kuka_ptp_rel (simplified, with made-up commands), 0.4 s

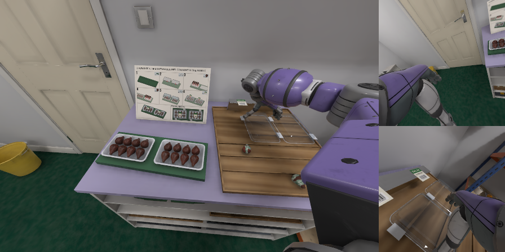R joints 82 80 -62 79 53 -99 119, 388 -627 874, 0 0 -100, -51 -86 0, 96, tips 15 -31 113, 21 123 113, 4 124 114, -13 124 110. L joints 31 67 54 115 79 -113 7, 349 471 1112, 0 0 -100, -100 0 0, 96, tips 15 12 123, 21 -106 124, 4 -106 125, -13 -107 122. Torso joints 397. Base. Head -34 42. Camera 166 -47 1282, 61 -42 -68, -56 -83 0

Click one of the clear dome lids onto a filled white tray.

R: PTP_REL {A1 0.42, A2 -1.85, A3 0.84, A4 -7.30, A5 -0.27, A6 -0.35, A7 -0.24}
